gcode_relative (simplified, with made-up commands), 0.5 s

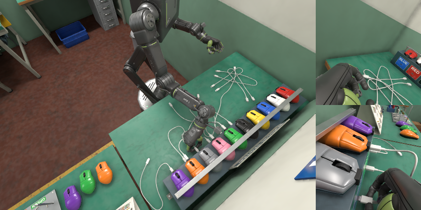R 472 -572 28, 38 -26 -89, -62 -79 -3, 1, tips 14 34 106, 19 55 109, 7 45 63, -10 43 56, -22 42 51. L 401 72 96, 50 -72 -47, -82 -57 0, 10, tips 17 -29 106, 17 -65 108, 6 -43 74, -10 -40 66, -21 -39 59. Base. Camera 408 -801 855, -24 42 -87, 91 41 -5

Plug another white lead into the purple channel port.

T1 G91 G1 X-10.1 Y5.6 Z-0.4 A0.0 B0.0 C0.0 S0.0
T1 M100 (thumb) 0.3 -3.4 2.9
T1 M100 (index) -0.9 2.8 3.5
T2 G91 G1 X0.8 Y-0.4 Z-0.3 A0.0 B0.0 C0.0 S9.9
